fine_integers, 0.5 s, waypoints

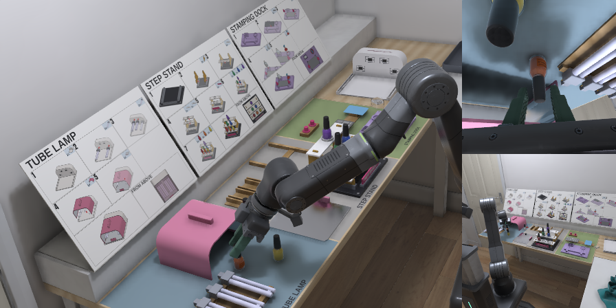R 645 303 63, 52 28 -81, -46 89 0, 32. Base. Camera -8 1401 1063, 43 -75 -50, -89 -43 -12
64506,30273,6268,-5992,24493,2016,3176,0,0,0

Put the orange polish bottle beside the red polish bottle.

64565,30330,5528,-5998,24483,2011,0,0,17,0
